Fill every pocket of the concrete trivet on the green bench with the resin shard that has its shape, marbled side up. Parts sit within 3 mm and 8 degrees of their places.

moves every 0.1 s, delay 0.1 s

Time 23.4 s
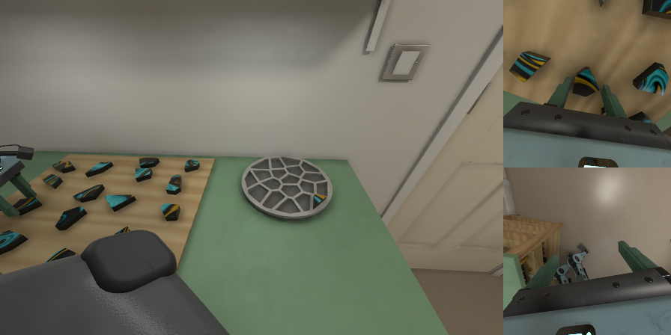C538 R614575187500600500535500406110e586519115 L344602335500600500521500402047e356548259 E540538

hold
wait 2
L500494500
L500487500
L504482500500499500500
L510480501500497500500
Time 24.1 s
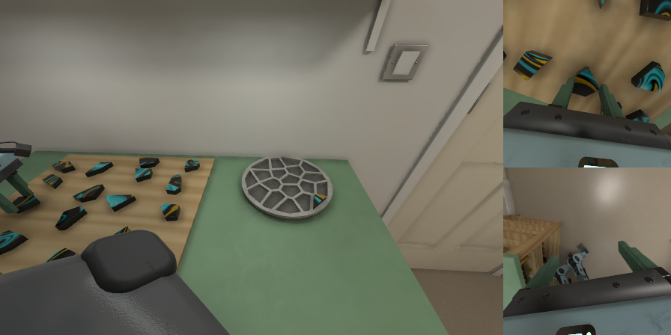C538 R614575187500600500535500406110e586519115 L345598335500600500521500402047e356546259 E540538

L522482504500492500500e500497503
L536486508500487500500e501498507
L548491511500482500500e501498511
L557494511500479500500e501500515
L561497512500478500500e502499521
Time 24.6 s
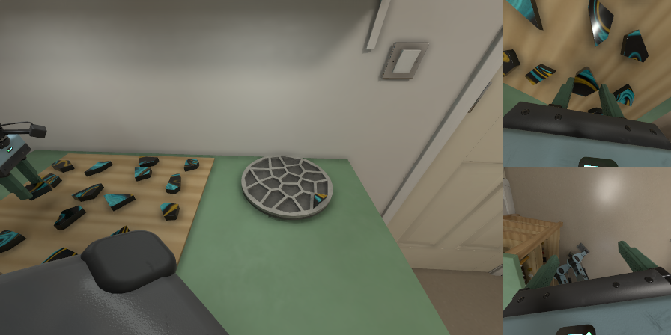C538 R614575187500600500535500406110e586519115 L363589339499600500544501410047e357544264 E540538

L561500512500477499500e504499527
L560500512500477499500e506500532
L560500512500478499500e508499535
L561500512500478500500e511498539
L561500512500477500500e514501542
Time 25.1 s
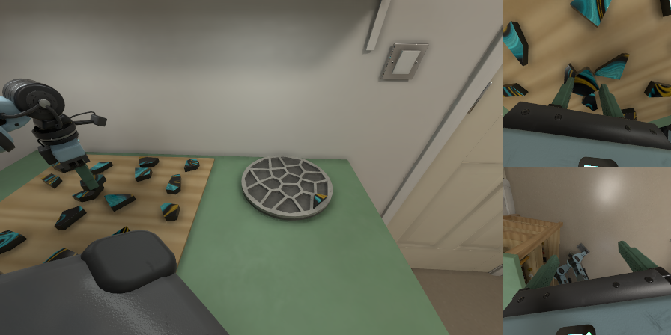C538 R614575187500600500535500406110e586519115 L397589346499600500577501436047e360543282 E540538

L560500512500477500500e519503546
L560499513500477499500e522505546
L561500513500477499500
L560500513500477500500
L560500512500477500500
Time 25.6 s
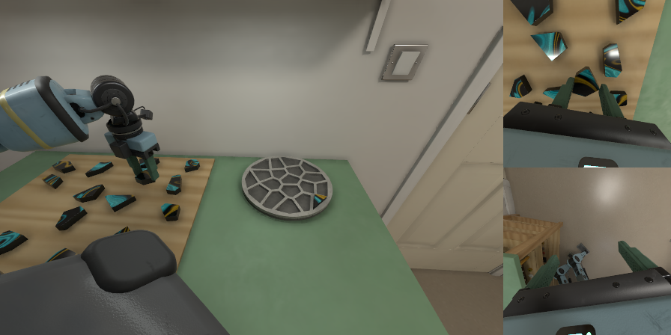C538 R614575187500600500535500406110e586519115 L431590354500600500597500475047e374546308 E540538

L561500512501477500500
L560500512501478500500
L560499513500478500500
L560499513500477500500
L561500512501477500500
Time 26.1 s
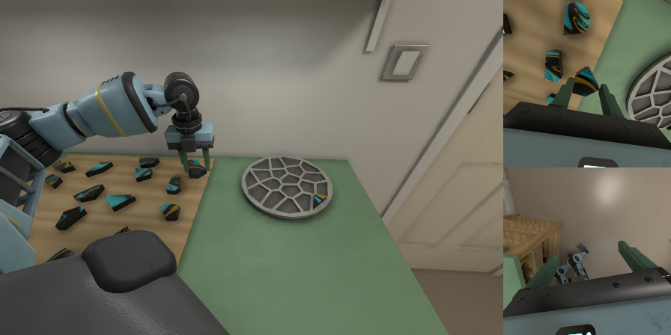C538 R614575187500600500535500406110e586519115 L465590361499600500598501518047e400549330 E540538

L561500512501478500500
L561500513501478499500
L560499513501477499500
L560499513501477500500e561495510
L560500513501478500500
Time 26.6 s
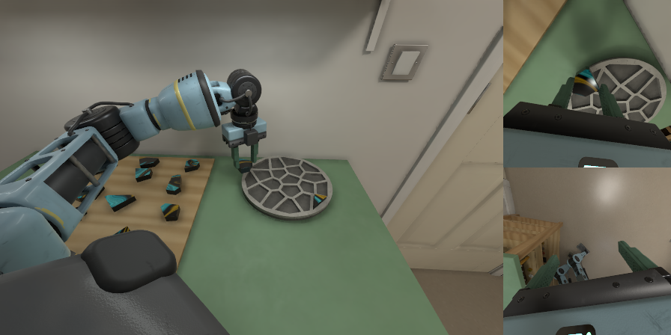C538 R614575187500600500535500406110e586519115 L498589368500600500581500558047e433549340 E540538

L560499513501478499500
L555500512501480499500
L546503510501483499500
L534508508501487500500
L523511507501491500500
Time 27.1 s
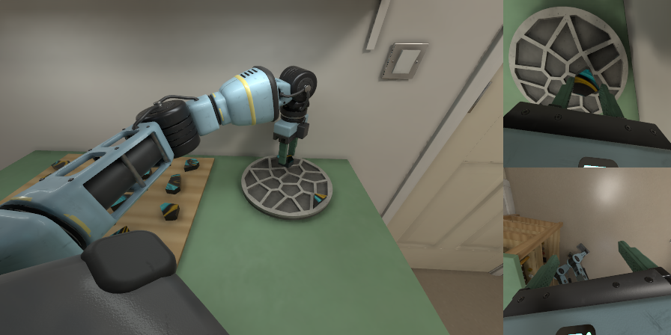C538 R614575187500600500535500406110e586519115 L528590374500600500555500584047e463547337 E540538

L513511505501495499500
L506510503501498499500
L502506501500499500500
L500503500
hold
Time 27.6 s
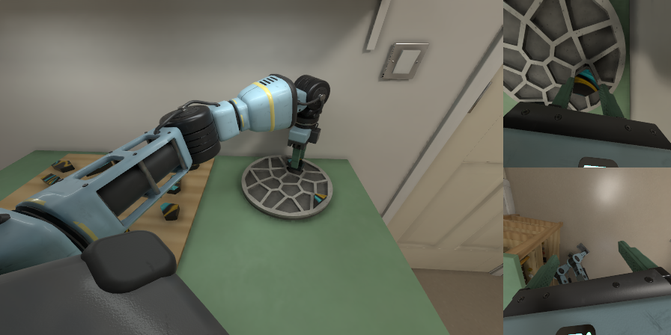C538 R614575187500600500535500406110e586519115 L533595376500600501549500587047e469548335 E540538

hold
hold
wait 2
L500503500
L499507499
L499508499
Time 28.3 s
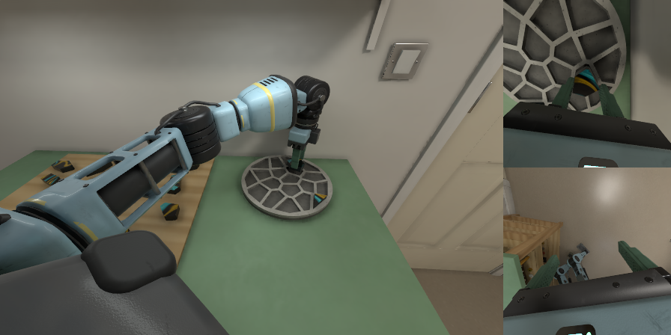C538 R614575187500600500535500406110e586519115 L533596376499600501549500587047e468549335 E540538

L500506500
L500507500
L500507500
L500505500
hold
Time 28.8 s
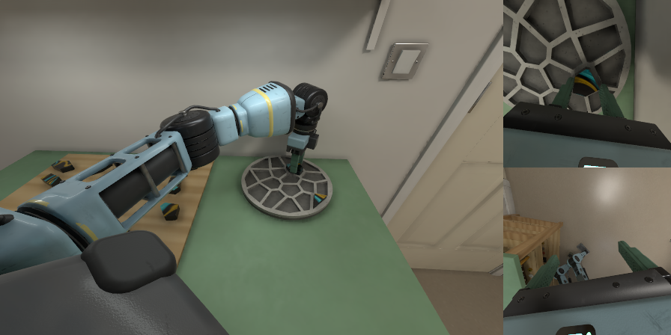C538 R614575187500600500535500406110e586519115 L533600376500600501549500587047e468551335 E540538

hold
hold
L500500500500500500515
L500500500500500500507
hold
hold
